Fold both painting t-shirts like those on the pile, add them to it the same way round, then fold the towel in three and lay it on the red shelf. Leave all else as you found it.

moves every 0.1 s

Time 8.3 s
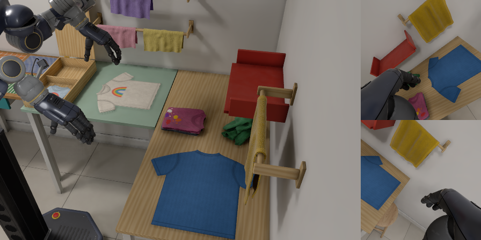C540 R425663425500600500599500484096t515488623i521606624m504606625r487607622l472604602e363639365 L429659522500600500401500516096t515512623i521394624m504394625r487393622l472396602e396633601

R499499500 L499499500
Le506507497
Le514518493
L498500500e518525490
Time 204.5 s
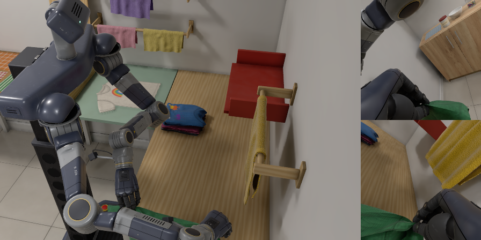C540 R530745397516596522555472579000t516543625i522555626m503551625r487547621l472549609e436700383 L455745419505596473482527595000t514462625i521450626m502452626r487453621l473451609e475729527

R499518501e502519501 L499518501e501518499
R499518501e502520501 L499519501e501519499
R499519501e502521501 L499520501e500520499
R499519502e502520501 L499519501e500520499
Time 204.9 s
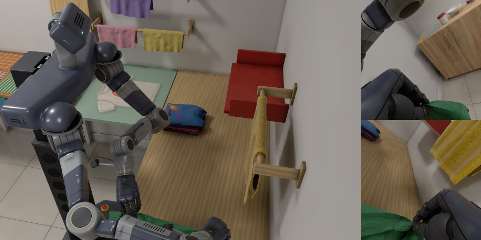C540 R530754397516596522555472579000t516543625i522555626m503551625r487547621l472549609e436709383 L454754419505596473482527595000t514462625i521450626m502452626r487453621l473451609e475737527

R499519502e502520501 L499519502e500520499
R499517501e502520501 L499518502e501519499
R499514501e502518500 L499515501e502517498
R499509501e502513500 L499510501e502513497
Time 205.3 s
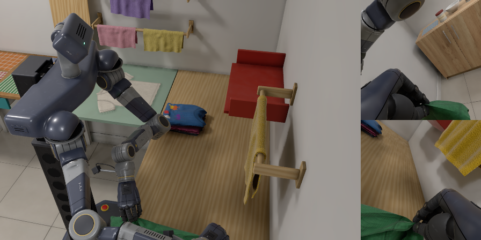C540 R530762397516596522555472579000t516543625i522555626m503551625r487547621l472549609e436717383 L454762419505596473482527595000t514462625i521450626m502452626r487453621l473451609e476746527

R499505501 L499505501e501507498
hold
hold
hold
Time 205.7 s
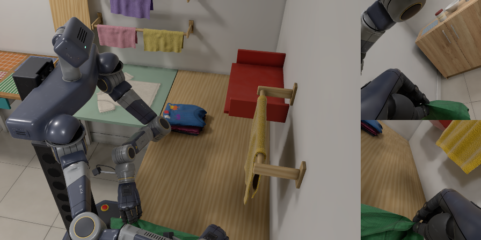C540 R530763397516596522555472579000t516543625i522555626m503551625r487547621l472549609e436719382 L454763419505596473482527595000t514462625i521450626m502452626r487453621l473451609e476748526

hold
hold
hold
R501504509 L500504507
R503508515499501501500 L502508513
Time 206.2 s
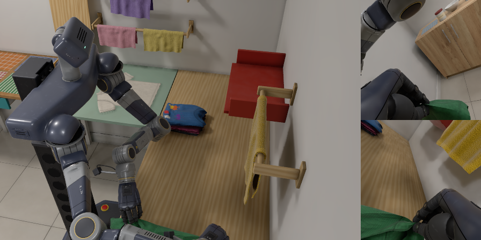C540 R530765400516596522556472578000t516543625i522555626m503551625r487547621l472549609e436720383 L455765421505596473482527595000t514462625i521450626m502452626r487453621l473451609e476749527

R503510518498501502500 L503510516
R503510518498501501500 L503510517
R504510519498501501500 L502511517
R504510520498501501500e506499502 L503511517
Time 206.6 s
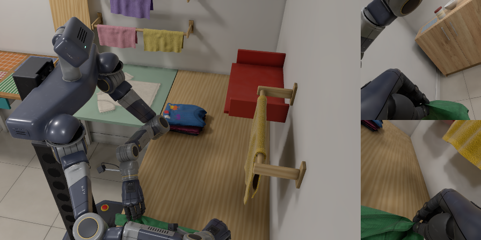C540 R533770407514597519557476578000t516543625i522555626m503551625r487547621l472549609e437722384 L456769428505596473482528594000t514462625i521450626m502452626r487453621l473451609e474754535

R505510521498501501500e507499503 L503511519
R505510522498501502500 L504511520
R505510525498500502500 L504511522501500500500
R506509525497501501500 L505510524
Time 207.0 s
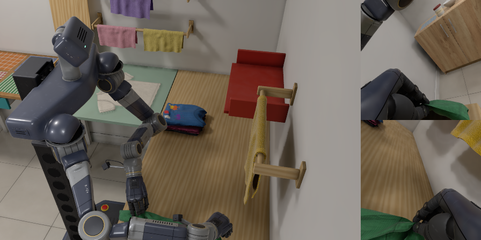C540 R535774417512598516559480578000t516543625i522555626m503551625r487547621l472549609e440723385 L459774436505596473482527595000t514462625i521450626m502452626r487453621l473451609e471758545

R507507528497502501500 L506508525e492508526
R508506529498502502500 L506506526e491508528
R509505531498503502500 L507506529e489507530
R509505533498504502500 L508505531e488505532
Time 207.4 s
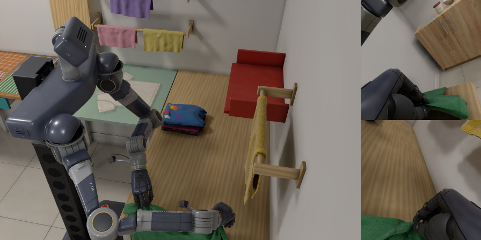C540 R539778430509599512563485577000t516543625i522555626m503551625r487547621l472549609e445722388 L462778448505596473482527595000t514462625i521450626m502452626r487453621l473451609e466762558

R510504535498503501500 L509505532500501500500e488503534
R511504535498503501500 L509505534e489499535
R511503537497504502500 L511504535
R511503538497504502500e525489516 L512504536501501500500
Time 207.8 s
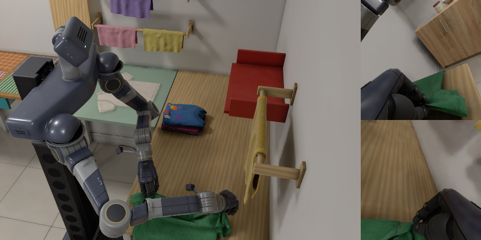C540 R545780445506599508567490574000t516543625i522555627m503551625r487547621l472549609e453720393 L467780463505596473483528595000t514462625i521450626m502452626r487453621l473451609e460762574

R511503539498504501500e525490518 L512504538
R511503535498504501500e522493519 L511503536
R506501522e514496513 L506502522
hold
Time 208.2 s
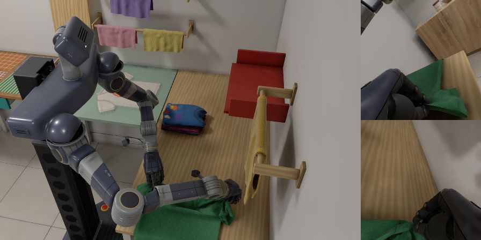C540 R549781457505600505570493571000t516543625i522555627m503551625r487547621l472549609e462716400 L471781475504596473484527595000t514462625i521450626m502452626r487453621l473451609e459756589

R499499499
hold
L500500500500500500500
hold
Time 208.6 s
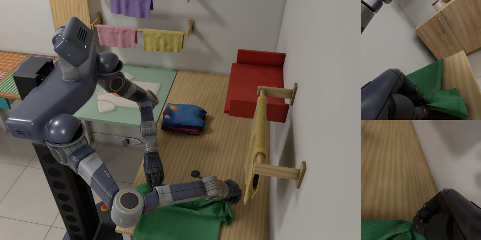C540 R549781457505600506570492571000t516543625i522555627m503551625r487547621l472549609e462716399 L471781474504596473484527595000t514462625i521450626m502452626r487453621l473451609e459756589

hold
hold
R504501516499502501500 L503501516
R509502533498504502500 L508502532500501500500
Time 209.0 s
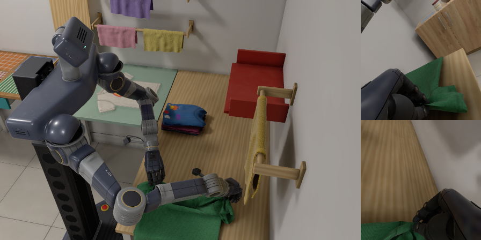C540 R550781461504600505571494570000t516543625i522555627m503551625r487547621l472549609e463716401 L472781479504596474484527595000t514462625i521450626m502452626r487453621l473451609e459755592

R510502540498504502500 L510503538
R509502538498505502500e522491529 L509503537499501500500
R508502535498505501500e521490530 L508503534
R508502533499505501500e517493530 L508503532
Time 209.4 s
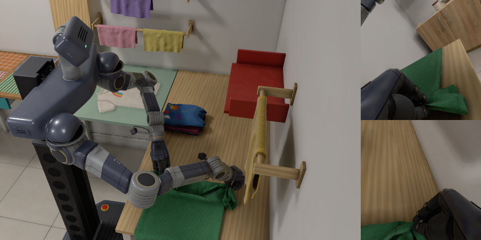C540 R554783478501600502576498565000t516543625i522555627m503551625r487547621l472549609e473712414 L477783495504596472486528595000t514462625i521450626m502452626r487453621l473451609e456740608

R507502532499506501500 L507503530500501500500
R507501531499506500500 L506502529499501500500
R506502529499505500500 L506502528499501500500
R505502527499504501500 L506502527
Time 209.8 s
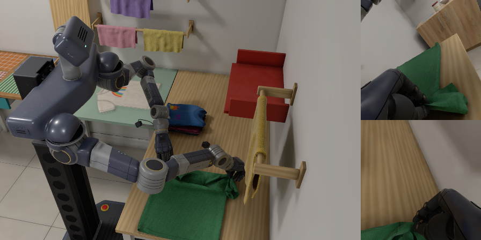C540 R558784491500600500581500558000t516543625i522555627m503551625r487547621l472549609e479710426 L480784508504596471487529595000t514462625i521450626m502452626r487453621l473451609e454724618

R504501525500504501500 L505502525
R504500524500504500500 L504502523500501500500
R504500522499504500500 L504501521e476505506
R504501521499504501500 L503501520499501500500e478505504
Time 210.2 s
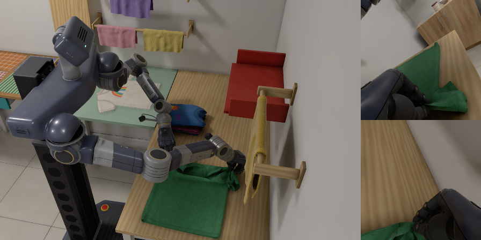C540 R560785502498600499585502553000t516543625i522555627m503551625r487547621l472549609e481711438 L483785519504596471488529595000t514462625i521450626m502452626r487453621l473451609e443723622

R504501519500503500500 L503500519
R503500519500503500500 L503500518
R503500518499503500500e501499529 L503501518
R502500516499503500500 L503500516500501500500
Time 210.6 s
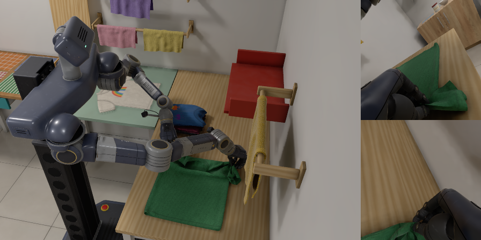C540 R563785510497600498587503549000t516544625i522555627m503551625r487547621l472549609e482711450 L485785527503595470488530595000t514462625i521450626m502452626r487453621l473451609e434725623

R501499509500502500500 L501500509
L499500502
R498499499
hold
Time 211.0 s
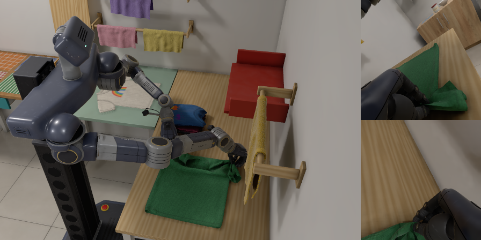C540 R563785512497600499588504548000t516544625i522555627m503551625r487547621l472549609e482711453 L485785528503595470489530595000t514462625i521450626m502453626r487453621l473451609e433725623

hold
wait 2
R499499498
L499499498
R498499498
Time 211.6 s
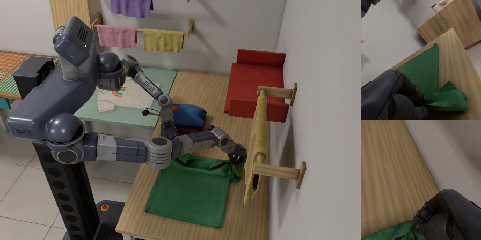C540 R563785512497600498588503548000t516544625i522555627m503551625r487547621l472549609e482711453 L485785528503595470489530595000t514462625i521450626m502452626r487453621l473451609e433725623

hold
L499500499
hold
R498500499t503529485i498482492m502493496r500502501l500502500 L499501499t504468485i498516493m503507496r500498501l499498501
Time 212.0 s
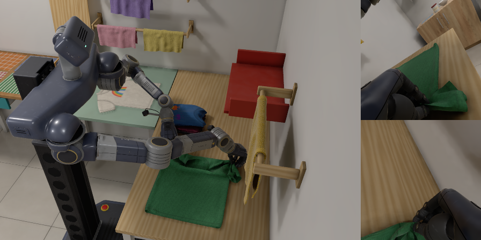C540 R563785512497600498588503548000t516544625i522555627m503551625r487547621l472549609e482711453 L485786528503595470489530595000t514462625i521450626m502452626r487453621l473451609e433725623

R498502499t501510494i499495496m501504499r500511501l498510501 L499502499t502486494i499502499m502496499r500489502l496490502
R499503499t499487499i499512500m501514500r498524502l499521501 L499503500t501508499i500485501m501481500r500483501l498483501
R499503500t498478500i499513499m500518500r500521500l501522500 L499503500t500517500i500482499m500479499r500483500l500481500
R498502500t499475501i498516499m500515500r501513499l502514499 L499502501t500520500i500481498m500482499r501490499
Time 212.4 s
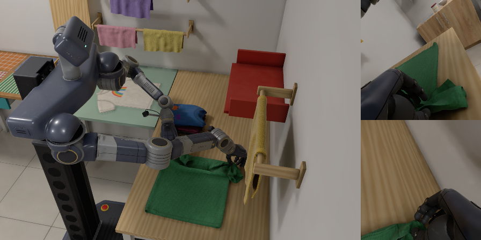C540 R563787512497600498588503548022t515530624i522566626m504567625r486569623l472570610e482712454 L485787528503595470489530595022t515471624i521436626m504433625r487435622l471432610e433726623

R498501500t500486500i499509499l502507499 L499502501t500512501i500489499m500491500r500491499l501493499
Rt500496500i499504500 Lt500503500i500496500m500497500l501495499
R499499500l500501500 L499499501r500496500
R499497500501500499500t500501501 L499498502
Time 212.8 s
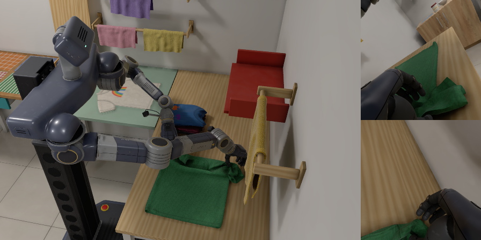C540 R563787512497600499588503548036t515521624i521572625m504572625r488571622l473574609e482713454 L485787529503595470489530595035t515478624i521429625m504428625r487429622l472426609e432726623

R499496501501500498500i500499500m500499500 L499496504
R500493501501500497500t500501500 L499494505
R499491502502500497500 L499493506
R499490501502500497500 L500492506e498493503
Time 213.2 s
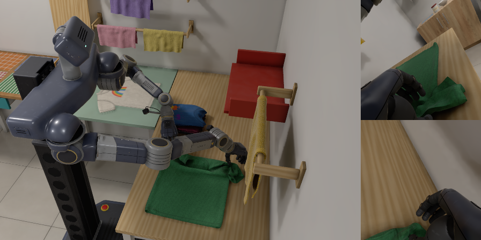C540 R563785513501600501588499548034t515522624i521571625m504571625r488571622l472574609e482711452 L485785532503595470489530595035t515478624i521429625m504428625r488428622l472426609e430725623

R499490500502499497500 L500491506
R498489498502498497500 L500490504502501500500
R496489495502497496500 L502489503504502500500
R493488491503496495500 L504488501505502500500
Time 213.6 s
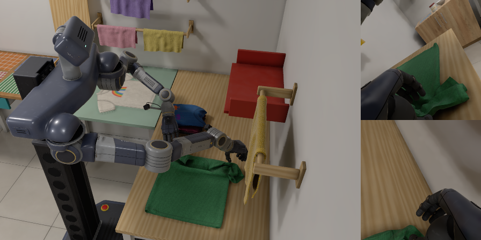C540 R563780512507600504586492551034t515523624i521571625m504571625r488571622l472574609e483709446 L486780534503596474490527596035t515478624i521429625m504428625r488428622l472426609e431721625

R489488488503495496500 L505487501505502500500
R488488486503495496500 L506487500505503500500
R487489486503495496500e496489473 L507488500505503500500
R487490486503494496500e495492474 L508490499505503500500
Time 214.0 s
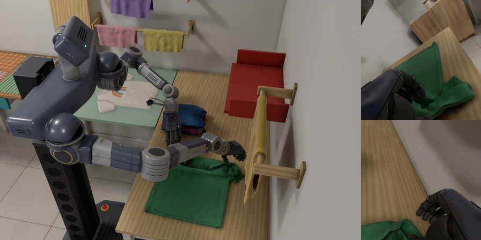C540 R558775507513599509581484557034t515522624i521571625m504571625r488571622l472574609e481704433 L489775535502598481495519598035t515478624i521429625m504428625r488428622l472426609e438714626

R487492485502493498500e493500474 L508492498504503500500
R488493484501492499500 L509493497503503500500
R488493484501491499500 L509493497502503500500
R487494483501490499500 L510493497502503500500e518492496
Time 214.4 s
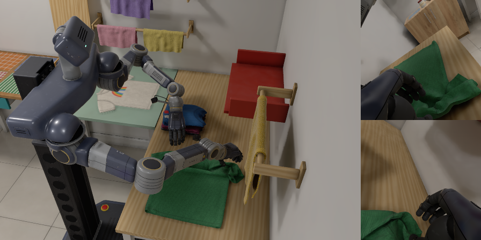C540 R553772500514598512572481567034t515522624i521571625m504571625r488571622l472574609e478705422 L494772534501599485499515599035t515478624i521429625m504428625r488428622l472426609e446711624

R486494483501490500500 L511494496503503500500
R486495482501490500500 L512494495503503500500
R487495481501491500500 L513495495502503500500
R486496480501491499500 L513496495502504500500
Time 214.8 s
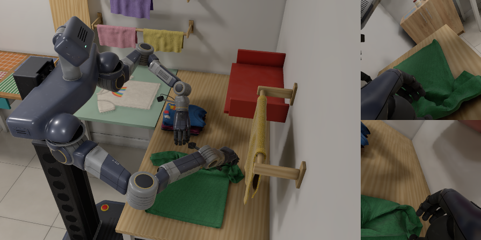C540 R548770492512598516562480576034t515522624i521571625m504571625r488571622l472574609e472711412 L500770532500599489504511599035t515478624i521429625m504428625r488428622l472426609e454708622

R485496480500491499500 L513497495502504500500
R488497485500493500500e490507488 L510497496
R494499493e497502496 L504498498
R498499499500499500500e500500500 L500500499501500499500
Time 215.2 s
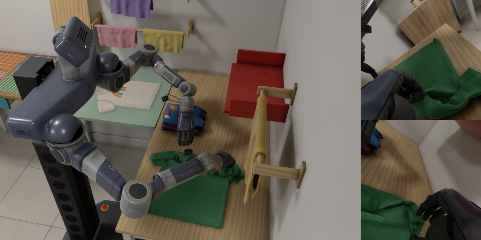C540 R544770487512598517555479581034t515522624i521571625m504571625r488571622l472574609e468714406 L503770531499600491507509599035t515478624i521429625m504428625r488428622l472426609e460708619

L499500500
L499499500500500500500
hold
hold
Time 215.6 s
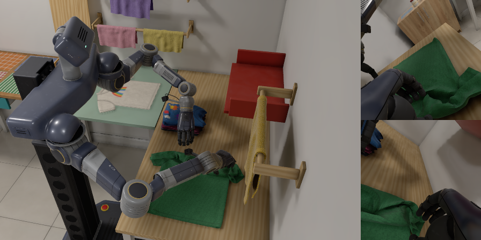C540 R544769487512598517555479581034t515522624i521571625m504571625r488571622l472574609e468714406 L504769531500600491507509599035t515478624i521429625m504428625r488428622l472426609e460707619

R493500493500504500500t500491500i500509500m500509500r500509500l500508500 L500500496501500500500r500499500
R487500487499507501500t500482500i500517500m500517500r500513500l500517499 L501500492503500500500
R484501485499508501500t500476500i500523500m500519501r500521500l500522496 L501500490504500499500e516490491
R484501485499509501500i500517500m500517500r500517500 L502501490504500499500e516489491
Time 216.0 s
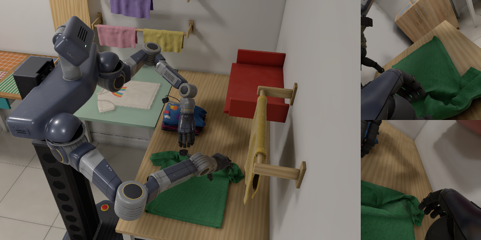C540 R539770482512598515563481575073t515502625i521592626m504589626r488589622l472594607e465709401 L504770528500600495507505600035t515478624i521429625m504428625r488427622l472426609e464705617

R483502484499510502500r500512499 L502501490504500500500
R482503483499511502500 L503501489505500500500
R480503482498512502500m500502500r500502500e493472492 L503501488506500499500
R479504481498513503500 L502502488506500499500
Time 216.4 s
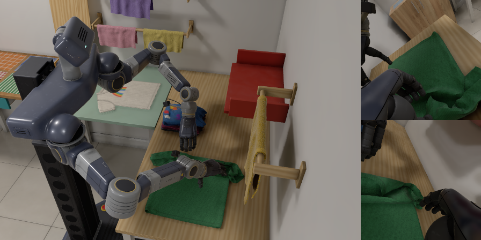C540 R531771474512599510576485563085t515497624i521597625m504597625r487597622l472598606e460698396 L506771523500600503507497600035t515478624i521429625m504428625r488427622l472426609e471701612

R478505481498514503500 L502502487506500500500
R478507481498515503500 L503502486506500500500
R480507482499516503500 L502502486507500499500e520487480
R481507482499517502500 L501503486507500499500e519486479
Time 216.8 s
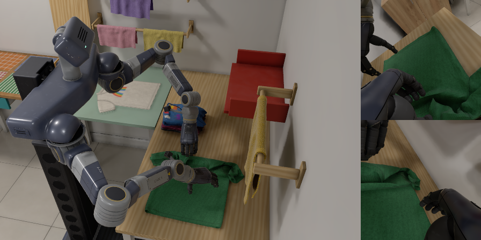C540 R522774466509599506589489544085t515497624i521597625m504597625r487597622l472598606e454700390 L507772518501599514507486599035t515478624i521429625m504428625r488427622l472426609e480696605

R481509483499517502500 L501503487507500499500e518489478
R482510485499516503500 L501503487506500499500e517491477
R484511486499516503500 L501503488506500500500e515492479
R485512487499515503500 L501504489506500500500
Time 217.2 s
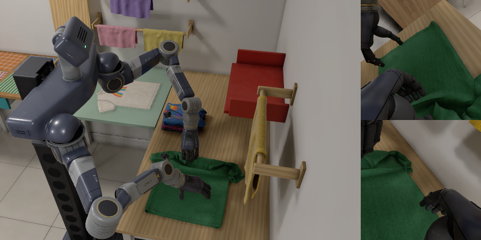C540 R515779459506600503598493520085t515497624i521597625m504597625r487597622l472598606e447709386 L508774513501597523507476597035t515478624i521429625m504428625r488427622l472426609e487691595

R486512488499514503500 L500504489506500499500
R487512490499514502500 L499503490505500499500
R489512491499513502500 L500503492505500499500
R490511493500511502500 L500503493504500499500
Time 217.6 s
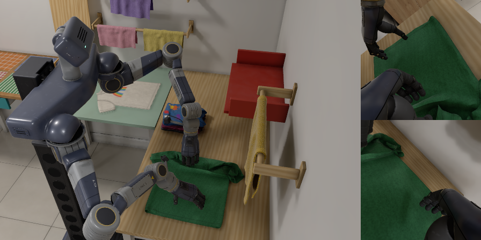C540 R510785454503600501600497500085t515497624i521597625m504597625r487597622l472598606e444716386 L509775508502595531507469595035t515478624i521429625m504428625r488427622l472426609e491689587

R492511494500510502500 L499503494504501500500
R493510495499509502500 L499503494504501500500
R494510496499508502500 L499503494503500499500
R494509496499507501500e502505503 L499502496503500499500
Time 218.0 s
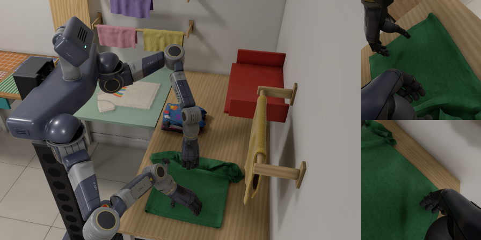C540 R507790452500600500599500486085t515497624i521597625m504597625r487597622l472598606e443722387 L509777506503593536507463593035t515478624i521429625m504428625r488427622l472426609e494689581

R496505498500505500500e502502502 L499501498
Re501501501
hold
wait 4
R500500501 L499499501
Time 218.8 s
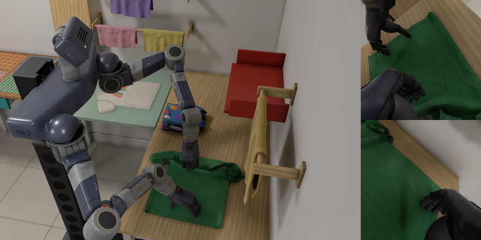C540 R506790452501600500599499483085t515497624i521597625m504597625r487597622l472598606e444722387 L509777506503593537507462592035t515478624i521429625m504428625r488427622l472426609e495689579

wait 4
R499500500
hold
R499501500
hold
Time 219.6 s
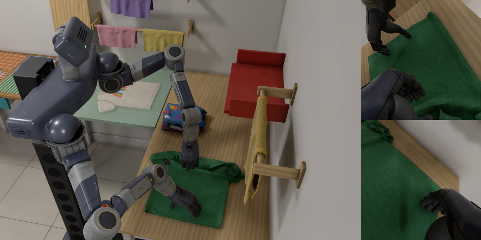C540 R506791452501600500599499483085t515497624i521597625m504597625r487597622l472598606e444723387 L509777506503593537507462592035t515478624i521429625m504428625r488427622l472426609e495688579

hold
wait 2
R499499499
R498500497
R498500494
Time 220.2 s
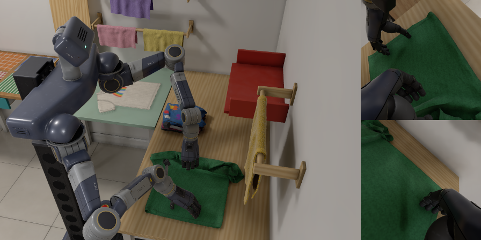C540 R506791451501600500599499483085t515497624i521597625m504597625r487597622l472598606e443723387 L509777506503593537507462592035t515478624i521429625m504428625r488427622l472426609e495688579

R498500490
R497500487
R497500486
R497500486
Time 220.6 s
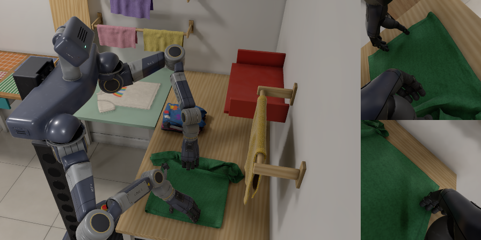C540 R505791446501600500599499484085t515497624i521597625m504597625r487597622l472598606e438721384 L509777506503593537507462592035t515478624i521429625m504428625r488427622l472426609e495688579

R497500485
R497501487
R497501491
R498500494
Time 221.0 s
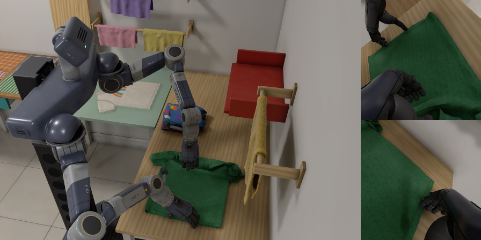C540 R504792440501600501599499483085t515497624i521597625m504597625r487597622l472598606e434720382 L509777506503593537507462592035t515478624i521429625m504428625r488427622l472426609e495689579

hold
hold
hold
R500496505499500501500
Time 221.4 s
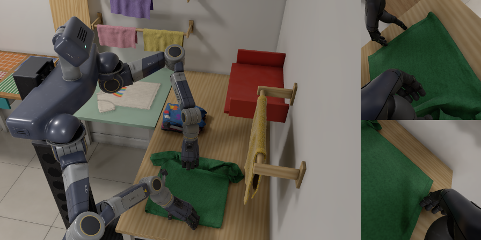C540 R504792440500600500599500483085t515497624i521597625m504597625r487597622l472598606e433720381 L509777506503593537507462592035t515478624i521429625m504428625r488427622l472426609e495689579

R501494509
R501495513
R501496516
R502498517500499500500e515503508
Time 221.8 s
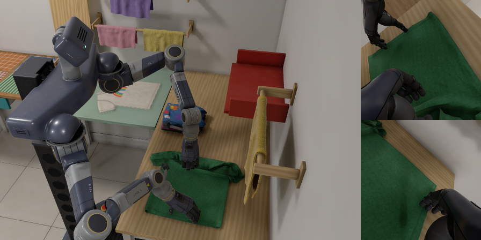C540 R505790446500600500599500484085t515497624i521597625m504597625r487597622l472598606e438721384 L509777506503593537507462592035t515478624i521429625m504428625r488427622l472426609e495689579

R502502516e515503508
R501504513
R500505510
R500503506
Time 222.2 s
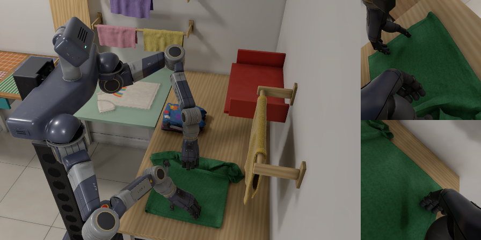C540 R506792451499600500599501484085t515497624i521597625m504597625r487597622l472598606e443723387 L509777506503593537507462592035t515478624i521429625m504428625r488427622l472426609e495689579

hold
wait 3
R499501500
hold
R499501501
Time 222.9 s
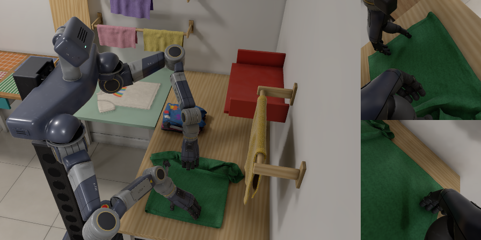C540 R506792451500600500599500484085t515497624i521597625m504597625r487597622l472598606e443723387 L509777506503593537507462592035t515478624i521429625m504428625r488427622l472426609e495689579

R499501501
hold
R499501500
hold
hold
R499501500
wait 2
R499501499
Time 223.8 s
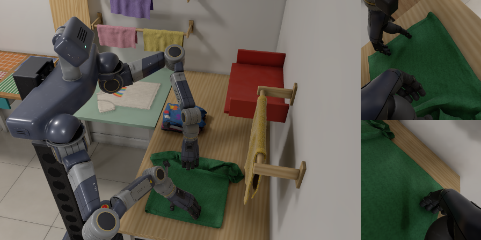C540 R506792451500600500599500484085t515497624i521597625m504597625r487597622l472598606e443724387 L509777506503593537507462592035t515478624i521429625m504428625r488427622l472426609e495689579

R499501498
R498501495
R497501491i499500500
R497501488
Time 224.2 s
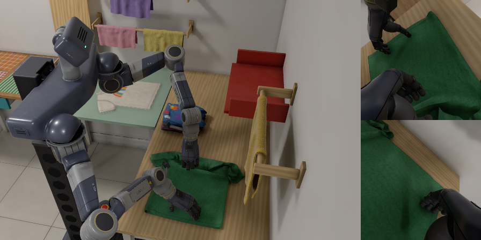C540 R506792449500600500599500485085t515497624i521597625m504597625r487597622l472598606e441723386 L509777506503593537507463592035t515478624i521429625m504428625r488427622l472426609e495689579

R497501486
R497501486m499500501
R497501486
R497502486
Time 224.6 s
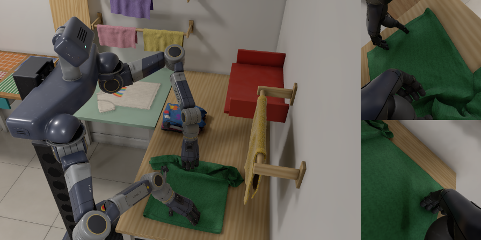C540 R505792443500600500599500485086t515497624i520597625m504597625r487597622l472598606e436722383 L509777506503593537507463592035t515478624i521429625m504428625r488427622l472426609e495689579

R497502487t499500500
R497502490i501500500
R498502492
R498502495m499499500
